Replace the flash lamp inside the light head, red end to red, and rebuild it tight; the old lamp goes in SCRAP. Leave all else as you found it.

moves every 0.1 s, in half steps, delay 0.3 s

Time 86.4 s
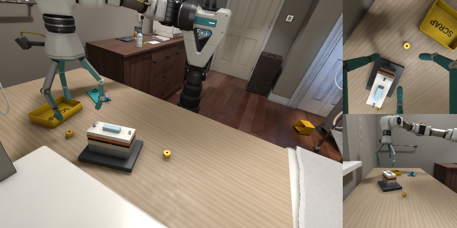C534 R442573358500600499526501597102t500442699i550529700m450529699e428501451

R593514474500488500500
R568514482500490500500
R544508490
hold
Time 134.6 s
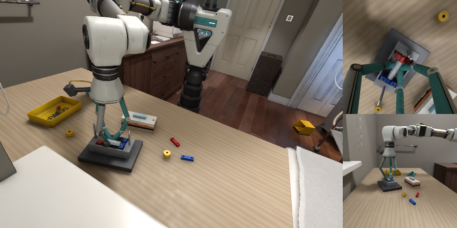C534 R466594350500600499512501599009t500481698i504505699m494505700e441505438

Rt500497500i505501501m498501500
Rt500499500i506502501
Rt500501500i506502501
Ri507502501
R503496501t500503500
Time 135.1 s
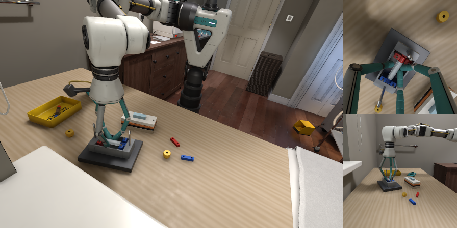C534 R466594350500600499512501599013t500478699i504505698m492506699e441505438

R504496500t500503500i507502502
R506498500t500504500
R510498498i506501502
R512498497
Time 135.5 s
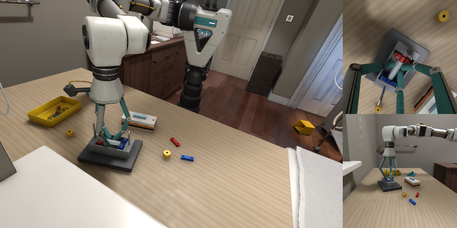C534 R466594350500600499512501599014t500479699i506506698m491506700e441505438

R514498496
R512492497t500502499i503500501m499499499
R508482499
R506462500i498499500
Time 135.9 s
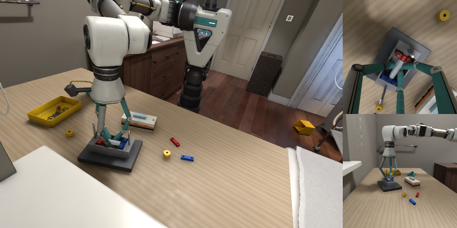C534 R467594349500600499512501599015t500482699i510507699m491507700e441505438

R504438500i496499499e506472500
R505412502t500499500i499500499m496501500e506458504
R509388505t500498501i505503499m493503501e509446505
R533390512500506500500t500498501i507503500e511444506
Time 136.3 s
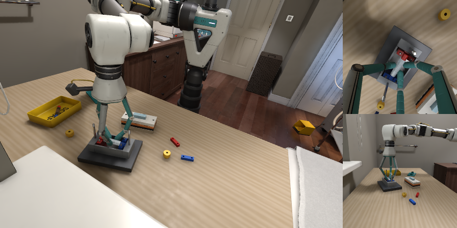C534 R468592349500600499512501599016t500483698i513508700m490507699e442504437

R573418523500516500500i505502500
R611460536502528499500t500499500
R631496542502542499500m499501500
R636520545502552499500e528486484
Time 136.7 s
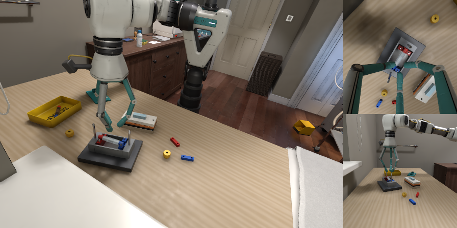C534 R469577349500600499513501599024t500481699i516510699m484509699e443496439

R636534545500558500500e535488479
R634546545500560500500e537496475
R633556543499562498500e544500471
R621564540499562498500
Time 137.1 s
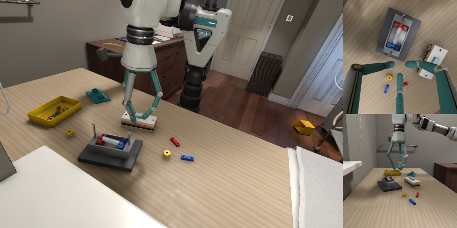C534 R487574355500600499532501595027t500480699i517510699m483510700e446491438

R604570534501560497500
R578566526501552497500
R548556517500540500500
R526538511500526500500
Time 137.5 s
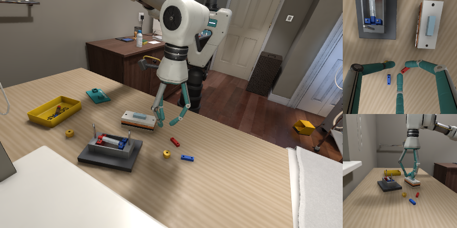C534 R508582363499600499562501579027t500480699i517510699m483510700e453490434

hold
hold
hold
hold
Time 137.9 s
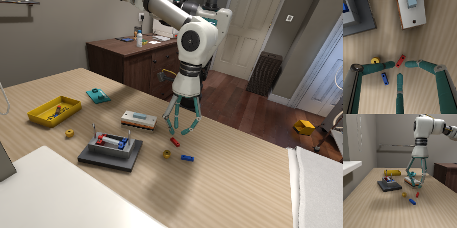C534 R518592366500600500579501561027t500480699i517510699m483510700e457493430

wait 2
R502488499500514500500t500502500i498499500m502499500
R497476499500530500500t500503499i496497499m505497498e502484504
R487454495500560500500t500501500i499499500m501499500e498466512
R470436491500586500500t500502499i497498499m504498499e493456518
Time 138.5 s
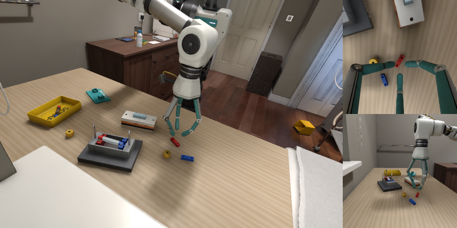C534 R518593366500600500580500559027t500480699i517510699m483510700e457494430

R444428480500608500500t500506499i493496498m508496498
R419430473500620500500t500500501i501500501m499501501e483456527
R401442466500628500500t500497501e480466526
R389456462500630500500e482470525
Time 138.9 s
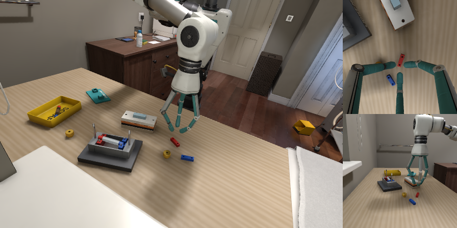C534 R516587365500600500593500536021t500483699i515509699m486508699e457489432

R384470462500630500500m498501500e484484518
R379478460500630500500e486492513
R379484460500632500500e490500507
R380490462500630500500e495506498
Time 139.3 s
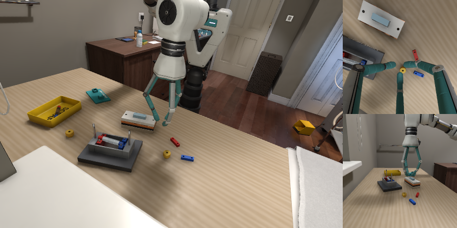C534 R502578360500600500595500468022t500482699i515508700m485509700e454483436

R389496462500626500500e500510496
R401498466500618500500e507510491
R424500475501596502500e509514490
R447500483501570502500
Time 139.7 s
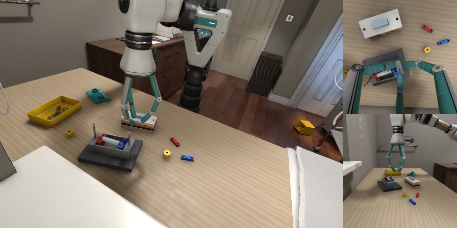C534 R482575353500600500550500413023t500482699i515509700m485509699e452481438

R473500492499540503500
hold
hold
R503496501500502500500
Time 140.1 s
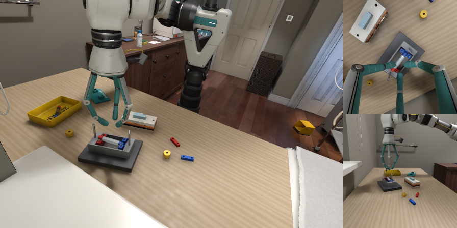C534 R468576348501600500495500400023t500482699i515509700m485509699e453482437

hold
hold
hold
R505504502500500504500
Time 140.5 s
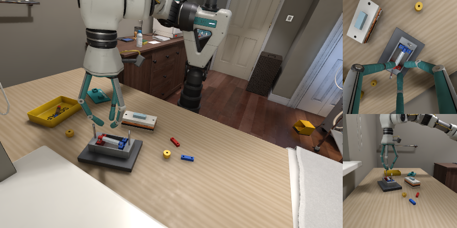C534 R466575347500600500486500401023t500482699i515509700m485509699e452482437

R507510501501500508500
R509516501502500514500
R509518501503500518500
R509522501503500516500e516520482
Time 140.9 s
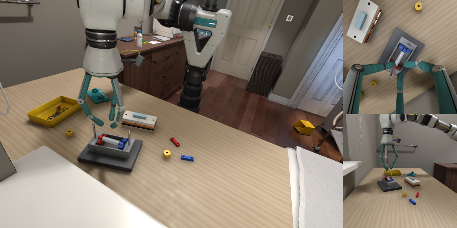C534 R466576347500600500486500401023t500482699i515509700m485509699e453483437

R507524501501500513500e505526487
R504534500
R503544501500500504500
R503552501
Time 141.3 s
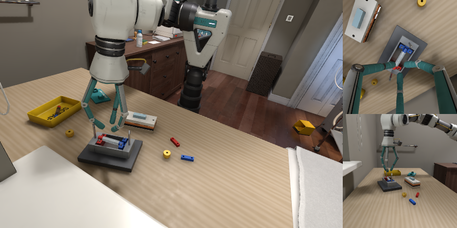C534 R467579347492600501486500401023t500482699i515509700m485509699e456483434

R503558503
R503548501
R501536502t500502500i497499500m502498500
R503520501t500504500i495498500m504497500
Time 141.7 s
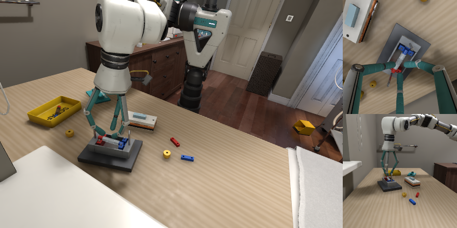C534 R467586347489599502486500401023t500482699i515509700m485509699e456488433

R503510501t500504500i495497500
R503504501t500499500i495497500m504498500
R502502499t500499500i495496500m505497500
Ri495496499
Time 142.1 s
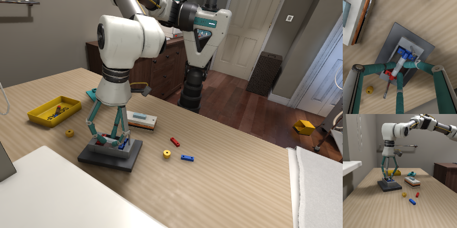C534 R467593347488599501486500401018t500484699i513508700m486508699e455491432

R502500499i499498499m505496500
Ri500499499m505496499
Rm506496499
Rt500501500m506496499
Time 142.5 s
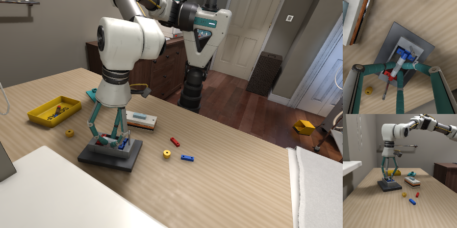C534 R467593347488599501486500401014t500482700i509506700m490507700e455492432

Rt500505499i495496498m505496498
Rt500509497i490493496m509493495
Rt500511496i488492495m511491494
Rt500511496i490493496m509491495
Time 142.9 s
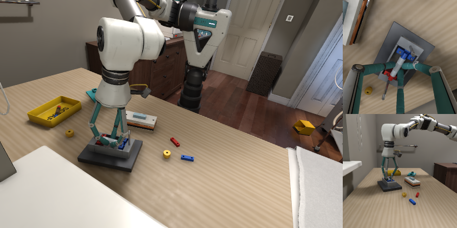C534 R467593346488599501486500401012t500482700i509506700m494505701e456492431

Rt500510497i491493496
Ri492493496
R504496500
hold
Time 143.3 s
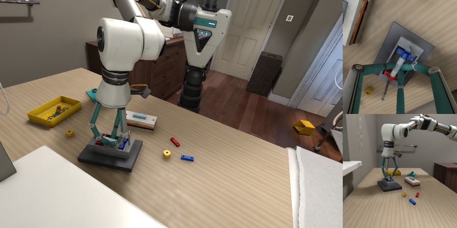C534 R467593346488599501486500401008t500483699i506505699m495505699e456492431

R507496501
R507498501499500498500i493492496m508490495
R505500502500500494500
R501502502498500490500
R499504503498500486500
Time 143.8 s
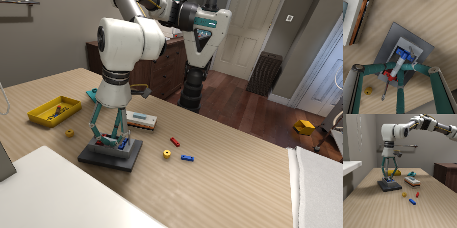C534 R467593346488599501486500401008t500483699i506505699m495505699e456492431

R496502502498500486500
R499502503496500486500i491494496m511492495e483510507
R501500502498500490500
R501500502
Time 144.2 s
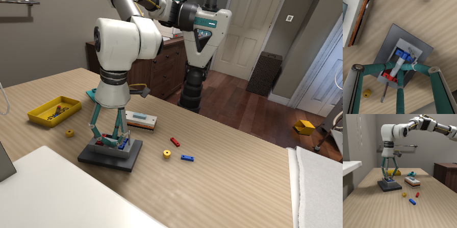C534 R468594346493600501486500401008t500483699i506504698m495504699e454493432

hold
hold
hold
hold
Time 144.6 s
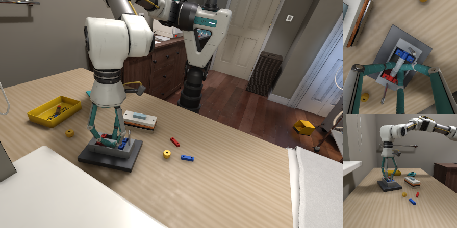C534 R468594346499600500486500401008t500483699i506505698m496505699e451494433

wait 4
Rt500505499i495496498m505496498
Rt500499500i500500501m500500501
Ri501500500m499500500
Rt500499500i501501500m499501500
Rt500498500i502501499m498501499
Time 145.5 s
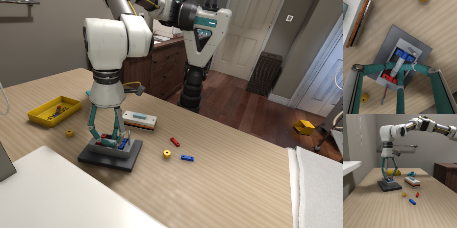C534 R468595346500600500486500401008t500483699i506505698m496505699e451494433

Rt500497500i503501500m497501500
Rt500497500i503501500m497501500
R501498502t500499500i506503501m494503500
Rm494503500
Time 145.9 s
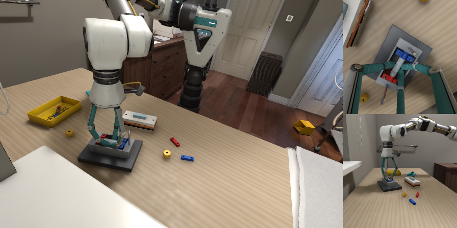C534 R468595346500600500486500401013t500480699i508506698m494506699e451494433

hold
R503498503
R504496505i501500500
R504492505m498500500
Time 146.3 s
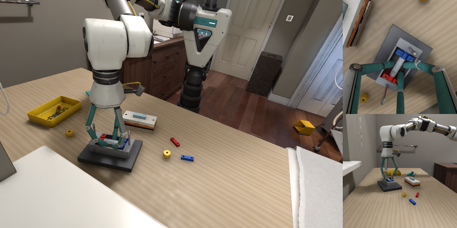C534 R467595346500600500486500401022t500479699i513509699m488509699e451494433

R502484506i502500500
R502466506
R503444503
R505418502i502501500m498501500
R507390501t500501500e507454510
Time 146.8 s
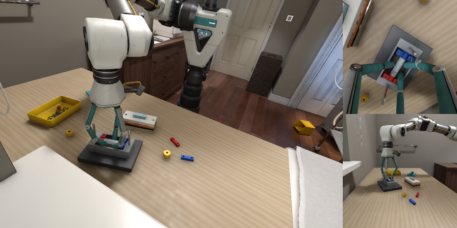C534 R467594347500600500486500401023t500479699i514509699m486509699e451494434

R528390510500504500500t500502500m498501500
R567412524500512500500i501500500m499500500
R604452536500524500500e523450508
R627488544500540500500e529456503
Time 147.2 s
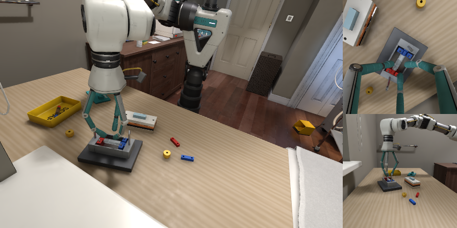C534 R468583347500600500486500401027t500478699i516510699m484510699e451488436

R636516549500550500500e540460496
R636534549500558500500e545470489
R631546549502560499500e554476484
R629556548501562497500e560484477
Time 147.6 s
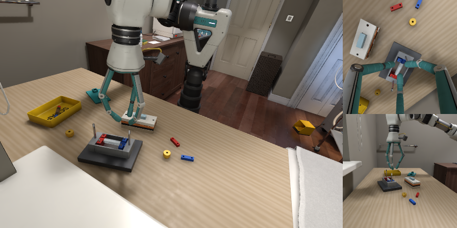C534 R481573352500600499475499403026t500480699i517510699m483510699e454479438

R618564543499560498500e563488475
R603570539499560498500
R578566530500552500500
R552554519500540500500
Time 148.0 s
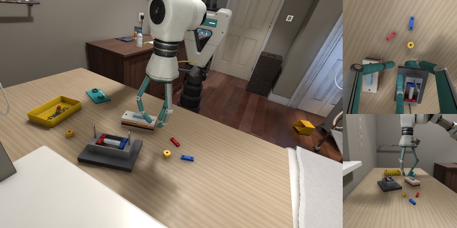C534 R501580359499600500446499416027t500480699i517510699m483510699e462474436

R527538512500526500500
R513520505
R506508504
hold
